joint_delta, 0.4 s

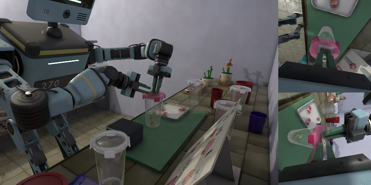R joints 99 13 -79 104 -146 44 -53, 523 167 210, 48 78 -39, 10 39 92, 12. L joints 121 49 -86 92 108 -84 -51, 541 226 199, -1 -35 -94, 100 -7 1, 12. Torso joints 405. Base. Camera 898 -572 450, -47 83 -29, 87 50 2

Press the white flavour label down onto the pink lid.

R502599525631523535512533 L505486506505501495521499 B500500500
